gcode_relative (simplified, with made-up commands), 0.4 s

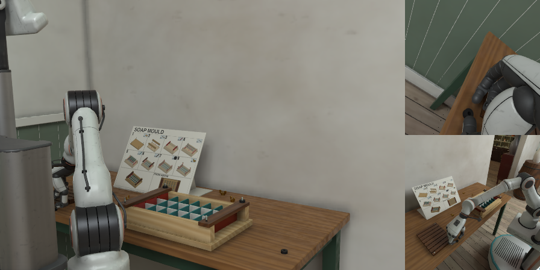R 417 618 12, 0 1 -100, 3 100 1, 14, tips 24 42 154, 24 92 157, 9 62 105, -14 57 94, -31 55 84. Base. Camera -652 -774 558, 83 54 -16, 54 -84 -2

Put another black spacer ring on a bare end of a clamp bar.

G91 G1 X-0.5 Y0.2 Z-12.9
